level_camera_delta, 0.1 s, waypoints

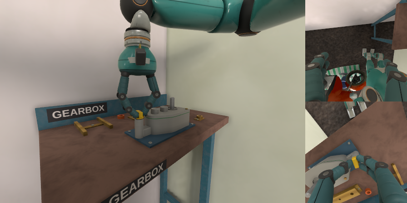R -36 72 299, -1 100 1, -97 0 -24, 9, tips 0 -15 146, 12 8 148, -12 14 147. L -425 -195 -54, 0 100 0, 82 0 57, 126, tips 0 75 145, 12 -74 147, -12 -74 147. Base. Head -34 10. Camera 150, 0 17 99, 100 0 0

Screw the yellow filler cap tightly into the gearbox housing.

R502500500499549500491t500515494i500491495m500489496 L499500501
